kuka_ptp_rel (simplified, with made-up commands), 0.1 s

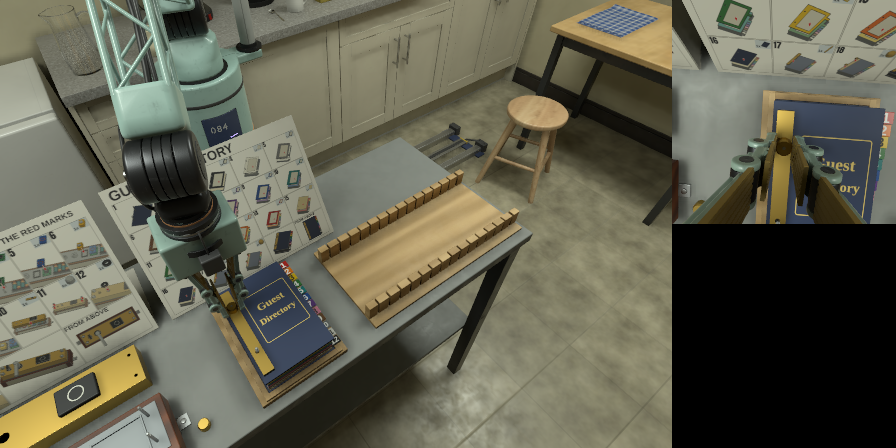R joints 19 47 90 0 43 165, 845 -273 947, 0 0 -100, 7 100 0, 20. Torso joints 155. Base. Camera 1310 -313 1618, -56 36 -74, 57 82 -4

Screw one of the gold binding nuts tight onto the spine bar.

PTP_REL {A1 0.01, A2 -0.03, A3 0.07, A4 0.01, A5 -0.01, A6 0.29}
GRIP(0.0)
